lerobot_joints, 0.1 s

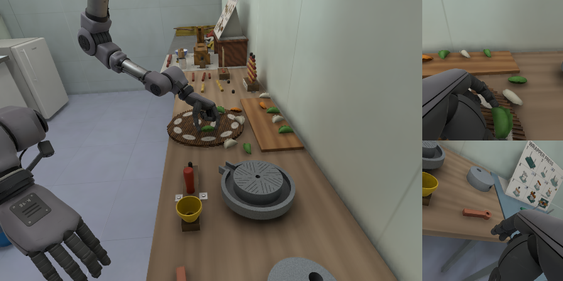R joints -25 5 119 3 -57 3, 342 -292 108, 0 0 -100, 100 0 0, 96, tips 15 -12 123, 26 105 124, 5 106 125, -16 106 122, -40 102 103. L joints -37 0 107 -7 -24 61, 295 261 53, 35 -45 -82, -73 -68 5, 30, tips 14 -14 124, 23 -75 126, 5 -43 68, -12 -41 61, -27 -38 55. Torso joints 589. Base. Camera 677 -385 483, -42 73 -54, 88 47 -4
{"right_j1.pos": -24.6, "right_j2.pos": 5.4, "right_j3.pos": 119.1, "right_j4.pos": 3.0, "right_j5.pos": -57.4, "right_j6.pos": 3.1, "right_grip.pos": 100, "right_thumb_x.pos": 15.0, "right_thumb_y.pos": -12.0, "right_thumb_z.pos": 123.1, "right_index_x.pos": 25.9, "right_index_y.pos": 105.4, "right_index_z.pos": 124.4, "right_middle_x.pos": 5.0, "right_middle_y.pos": 106.3, "right_middle_z.pos": 125.3, "right_ring_x.pos": -16.1, "right_ring_y.pos": 106.2, "right_ring_z.pos": 121.7, "right_little_x.pos": -39.7, "right_little_y.pos": 102.0, "right_little_z.pos": 103.2, "left_j1.pos": -36.7, "left_j2.pos": 0.2, "left_j3.pos": 106.6, "left_j4.pos": -7.2, "left_j5.pos": -23.8, "left_j6.pos": 60.9, "left_grip.pos": 31, "left_thumb_x.pos": 14.3, "left_thumb_y.pos": -14.1, "left_thumb_z.pos": 124.3, "left_index_x.pos": 23.0, "left_index_y.pos": -74.5, "left_index_z.pos": 125.5, "left_middle_x.pos": 5.0, "left_middle_y.pos": -43.4, "left_middle_z.pos": 68.5, "left_ring_x.pos": -11.5, "left_ring_y.pos": -41.3, "left_ring_z.pos": 60.6, "left_little_x.pos": -27.3, "left_little_y.pos": -38.5, "left_little_z.pos": 55.3, "t1.pos": 588.9, "forward.pos": 0.0, "left.pos": 0.0, "turn_left.pos": 0.0}

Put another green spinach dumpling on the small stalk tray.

{"right_j1.pos": -24.6, "right_j2.pos": 5.5, "right_j3.pos": 119.1, "right_j4.pos": 3.1, "right_j5.pos": -57.4, "right_j6.pos": 3.2, "right_grip.pos": 100, "right_thumb_x.pos": 15.0, "right_thumb_y.pos": -12.0, "right_thumb_z.pos": 123.1, "right_index_x.pos": 25.9, "right_index_y.pos": 105.4, "right_index_z.pos": 124.4, "right_middle_x.pos": 5.0, "right_middle_y.pos": 106.3, "right_middle_z.pos": 125.3, "right_ring_x.pos": -16.1, "right_ring_y.pos": 106.2, "right_ring_z.pos": 121.8, "right_little_x.pos": -39.7, "right_little_y.pos": 102.0, "right_little_z.pos": 103.2, "left_j1.pos": -36.3, "left_j2.pos": 0.3, "left_j3.pos": 106.1, "left_j4.pos": -3.6, "left_j5.pos": -23.0, "left_j6.pos": 57.4, "left_grip.pos": 16, "left_thumb_x.pos": 14.8, "left_thumb_y.pos": -17.4, "left_thumb_z.pos": 124.1, "left_index_x.pos": 23.2, "left_index_y.pos": -71.7, "left_index_z.pos": 124.7, "left_middle_x.pos": 5.0, "left_middle_y.pos": -43.4, "left_middle_z.pos": 68.9, "left_ring_x.pos": -11.4, "left_ring_y.pos": -41.0, "left_ring_z.pos": 61.2, "left_little_x.pos": -27.0, "left_little_y.pos": -38.0, "left_little_z.pos": 55.6, "t1.pos": 588.9, "forward.pos": 0.0, "left.pos": 0.0, "turn_left.pos": 0.0}
